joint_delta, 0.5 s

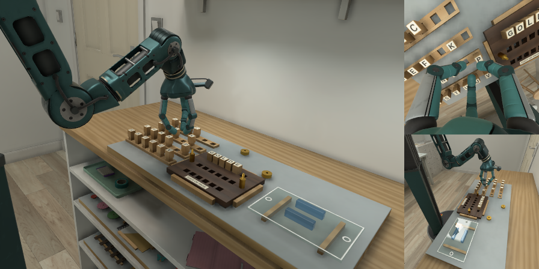R joints 45 13 112 16 -92 143, 372 -283 101, -9 -13 -99, -99 11 8, 24, tips 0 -21 152, 17 10 152, -18 10 153. Torso joints 752. Base. Camera -396 -437 402, 92 11 -37, 14 -99 6

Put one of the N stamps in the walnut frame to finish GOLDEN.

R410475485442556565501t500500500i500500500m500500500 B500500500
